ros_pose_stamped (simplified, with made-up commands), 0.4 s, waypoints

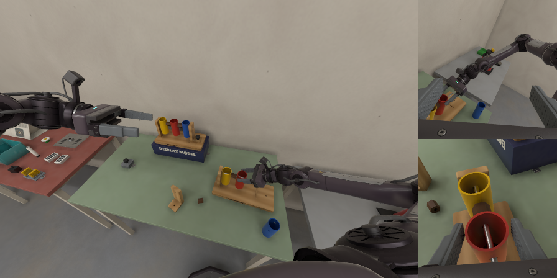R 483 -309 158, 57 60 -57, 72 -70 -1, 59. L 470 58 579, -23 -95 -19, -94 17 30, 110. Base. Camera 136 -25 797, 71 -21 -68, -28 -96 0
right_pose: {position: {x: 0.4835, y: -0.3095, z: 0.1579}, orientation: {x: -0.817, y: -0.343, z: -0.424, w: 0.186}}
right_gripper: {position: 0.0587}
left_pose: {position: {x: 0.4702, y: 0.0579, z: 0.5791}, orientation: {x: 0.564, y: -0.525, z: 0.311, w: 0.557}}
left_gripper: {position: 0.1100}
base: {forward: 0.0000, left: 0.0000, turn_left: 0.000}

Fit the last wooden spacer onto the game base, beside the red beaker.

right_pose: {position: {x: 0.4734, y: -0.3100, z: 0.1895}, orientation: {x: -0.817, y: -0.343, z: -0.425, w: 0.186}}
left_pose: {position: {x: 0.4701, y: 0.0579, z: 0.5791}, orientation: {x: 0.564, y: -0.525, z: 0.311, w: 0.557}}
base: {forward: -0.0001, left: -0.0002, turn_left: 0.000}
